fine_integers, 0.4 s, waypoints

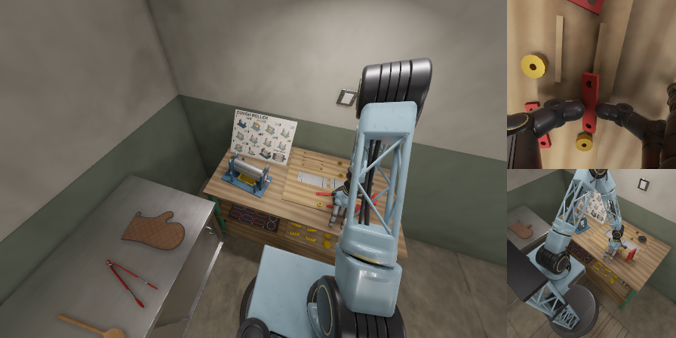R 552 -86 890, 0 0 -100, -100 -7 0, 13, tips 0 -21 158, 30 110 168, 0 15 159, -30 109 168. Base. Head 17 52. Camera 13 248 1775, 59 17 -79, 29 -96 1
55168,-8594,88958,22986,-21347,27,1264,0,-2116,15755,3034,11003,16843,0,1478,15901,-3034,10910,16842,0,0,0,2893,9011

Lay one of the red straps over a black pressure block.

55666,-1446,93572,25201,-18698,75,30,0,-1694,15575,3034,9965,17367,0,1178,15801,-3034,10110,17342,-34,3,4,2874,9012
